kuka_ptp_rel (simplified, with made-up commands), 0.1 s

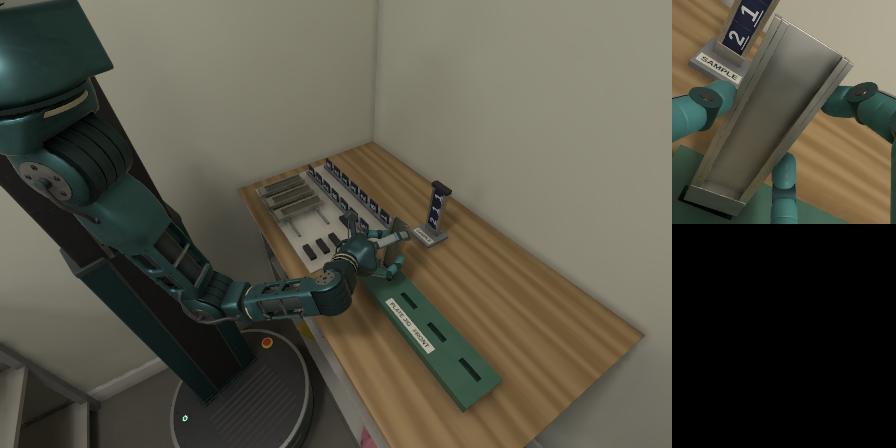R joints -35 9 101 74 -87 28, 356 429 987, 26 93 -26, 97 -25 7, 58, tips 0 -43 152, 30 17 151, -30 17 151. Torso joints 692. Base. Camera 616 -28 1551, -52 51 -69, 73 68 -5

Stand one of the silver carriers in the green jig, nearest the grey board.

PTP_REL {A1 0.10, A2 -0.71, A3 -0.21, A4 0.83, A5 0.56, A6 -1.54}
GRIP(43.2)
